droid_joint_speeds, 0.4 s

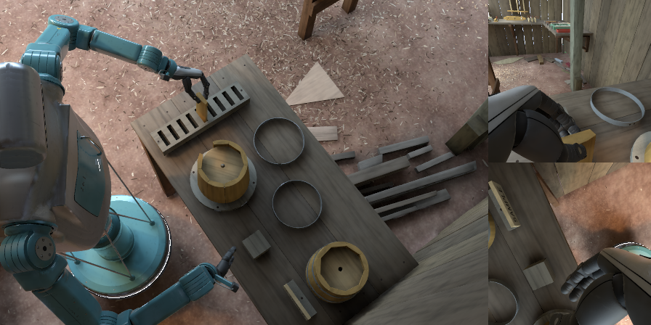R joints 29 40 -21 104 60 -86 156, 505 -230 231, 55 72 -42, -26 -33 -91, 29, tips 15 24 124, 21 69 125, 4 69 125. L joints -11 55 -8 111 38 -34 75, 441 329 155, 29 -61 -74, -86 -51 8, 11, tips 15 -33 125, 21 -59 126, 4 -60 126. Torso joints 426. Base. Camera 498 -487 1683, 4 35 -94, 100 -8 2

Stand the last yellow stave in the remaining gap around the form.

[0.00, 0.00, 0.00, 0.00, 0.00, 0.00, 0.00, 0.69, 0.000, 0.000, 0.000, 0.000, 0.000, 0.000, 0.000, 0.000, 0.000, -0.02, 0.05, 0.06, 0.08, 0.02, -0.06, 0.04, 1.00, 0.000, 0.000, 0.000, 0.000, 0.000, 0.000, 0.000, 0.003, -0.001, 0.000, 0.000, 0.000, 0.000]
